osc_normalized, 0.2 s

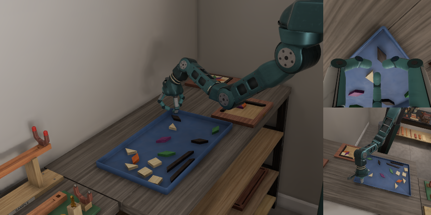R 645 -146 56, 4 -2 -100, -95 -32 -3, 28, tips 0 -22 137, 19 11 137, -19 11 136. Base. Camera -191 1090 791, 53 -73 -43, -82 -57 -5

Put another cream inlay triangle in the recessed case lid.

[0.081, 0.332, -0.003, 0.010, 0.003, 0.089, 0.63, 0.000, 0.000, 0.000, 0.000, 0.000, 0.000, 0.000, 0.000, 0.000, 0.000, 0.000, 0.000]
